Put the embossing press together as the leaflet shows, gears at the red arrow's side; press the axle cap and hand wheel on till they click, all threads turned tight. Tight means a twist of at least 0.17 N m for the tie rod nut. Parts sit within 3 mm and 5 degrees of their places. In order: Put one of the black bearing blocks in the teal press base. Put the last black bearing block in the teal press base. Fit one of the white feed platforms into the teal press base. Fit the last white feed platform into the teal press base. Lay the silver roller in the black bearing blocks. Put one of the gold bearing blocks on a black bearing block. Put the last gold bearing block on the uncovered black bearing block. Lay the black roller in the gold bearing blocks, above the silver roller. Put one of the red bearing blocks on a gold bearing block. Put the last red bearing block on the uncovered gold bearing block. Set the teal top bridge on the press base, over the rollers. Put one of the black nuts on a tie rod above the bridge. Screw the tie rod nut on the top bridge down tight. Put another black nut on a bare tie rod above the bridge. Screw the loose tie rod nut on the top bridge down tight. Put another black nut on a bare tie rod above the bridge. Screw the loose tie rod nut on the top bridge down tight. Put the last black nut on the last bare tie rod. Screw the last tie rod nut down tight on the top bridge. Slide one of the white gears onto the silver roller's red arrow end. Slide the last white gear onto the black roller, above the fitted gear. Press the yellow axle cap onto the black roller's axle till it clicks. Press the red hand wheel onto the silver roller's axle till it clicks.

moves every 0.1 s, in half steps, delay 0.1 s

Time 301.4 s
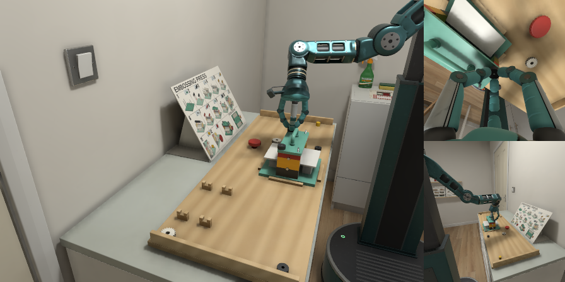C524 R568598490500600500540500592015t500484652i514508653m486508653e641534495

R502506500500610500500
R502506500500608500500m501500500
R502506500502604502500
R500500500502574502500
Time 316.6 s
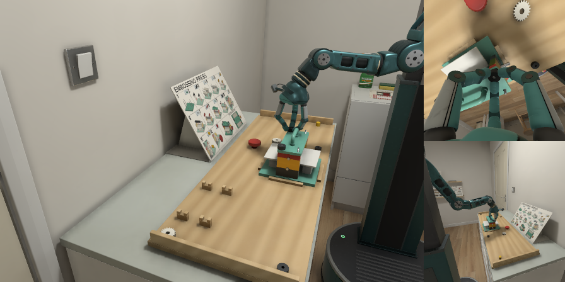C524 R568601490500600500599500511016t500484651i514508651m485508650e652541489

Rt500499500i501500500m499500500
Rt500499500i501501500m499501500
Rt500499499i501501499m499501499
Rt500498499i502501499m498501499
Rt500498499
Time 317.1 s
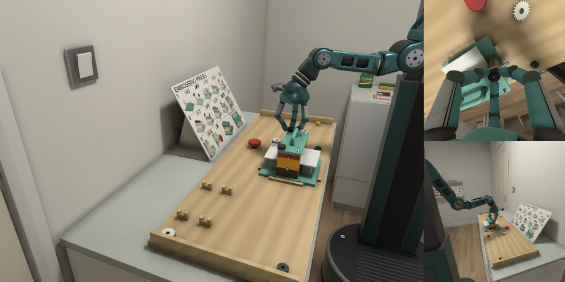C524 R568600490500600500599500511023t500480651i517510650m483510650e652541489

Rm499501500
R500500500500480500500t500498501i502501501m499501501
R500500500500446500500t500497502i503502502m498501502
R500498500500422500500t500497502m497502502
R500498500500416500500t500497501i503502501
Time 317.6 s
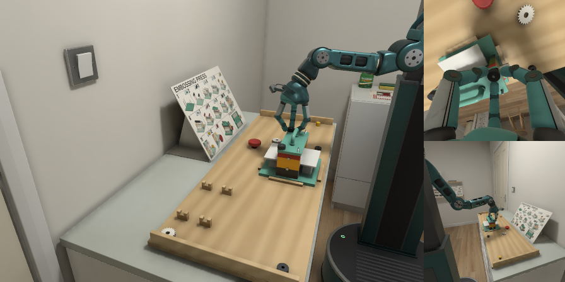C524 R568600490500600500593500537029t500477652i519511652m481511651e650540491

R498500500498414500500
R498500502498414500500
R500500502500414500500
R500500500500414500500
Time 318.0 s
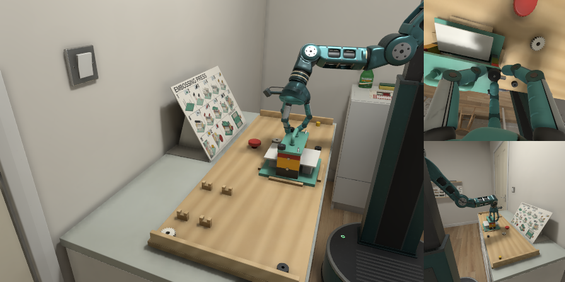C524 R568600490500600500551500586033t500475652i522513652m479512652e641534495

R500500500500434500500
R500498500500468500500
hold
R500500500
